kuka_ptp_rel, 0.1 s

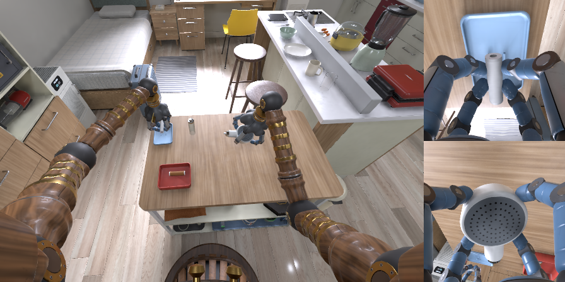R joints 24 25 -35 105 23 -108 -118, 708 -147 139, 23 19 -95, -76 65 -5, 87, tips 0 -54 178, 54 -1 178, 0 53 178, -53 0 178. L joints 39 56 -71 69 51 -91 -17, 805 313 69, 3 0 -100, -76 64 -2, 26, tips 0 25 177, 22 -3 176, 3 -21 176, -23 3 175. Torso joints 405. Base. Head 2 53. Camera 113 3 861, 60 2 -80, 3 -100 0

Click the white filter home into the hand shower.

R: PTP_REL {A1 -0.72, A2 0.31, A3 -0.48, A4 -0.06, A5 -0.83, A6 -0.07, A7 0.77}
R: GRIP(72.1)
L: PTP_REL {A1 2.65, A2 -1.04, A3 -1.63, A4 5.94, A5 -2.24, A6 1.08, A7 -1.35}
L: GRIP(10.7)
L: SET_index({index_x 0.0, index_y 1.2, index_z -0.1})
